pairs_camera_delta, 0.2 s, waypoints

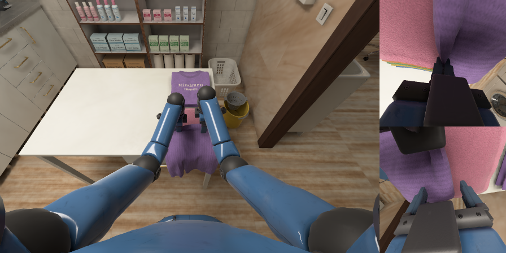R 71 -14 858, 0 54 84, -3 -84 54, 84. L -60 14 890, 0 58 82, 0 82 -58, 8. Base. Head 0 55. Camera 1582, 0 -57 -82

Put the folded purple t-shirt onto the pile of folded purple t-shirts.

R: position x=-3 y=+6 z=+13 rotation rx=-1.5 ry=+0.9 rz=+1.2 | L: position x=+0 y=+1 z=+1 rotation rx=+0.1 ry=+0.1 rz=+0.0 grip=-2 | base forward=+0 left=+0 turn_left=+0.0
